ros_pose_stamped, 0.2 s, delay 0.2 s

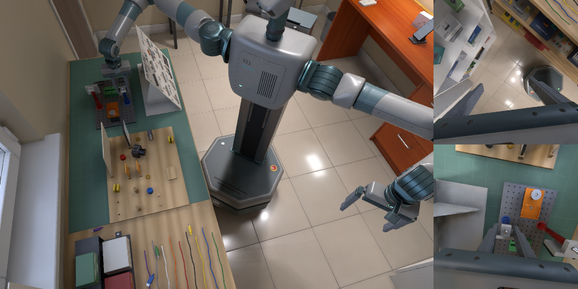R 262 -650 872, 0 0 -100, 71 -70 0, 42. L 433 532 1089, 0 0 -100, 0 -100 0, 128. Base. Camera 930 214 1928, -49 -23 -84, -48 87 5
right_pose: {position: {x: 0.2621, y: -0.6498, z: 0.8720}, orientation: {x: 0.922, y: 0.386, z: -0.001, w: 0.001}}
right_gripper: {position: 0.0423}
left_pose: {position: {x: 0.4329, y: 0.5316, z: 1.0891}, orientation: {x: 1.000, y: 0.000, z: -0.001, w: 0.000}}
left_gripper: {position: 0.1280}
base: {forward: 0.0000, left: 0.0000, turn_left: 0.000}

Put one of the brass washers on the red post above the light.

right_pose: {position: {x: 0.2627, y: -0.6481, z: 0.8924}, orientation: {x: 0.922, y: 0.388, z: -0.001, w: 0.001}}
left_pose: {position: {x: 0.4327, y: 0.5319, z: 1.0892}, orientation: {x: 1.000, y: 0.000, z: -0.001, w: 0.000}}
base: {forward: 0.0001, left: 0.0001, turn_left: 0.000}
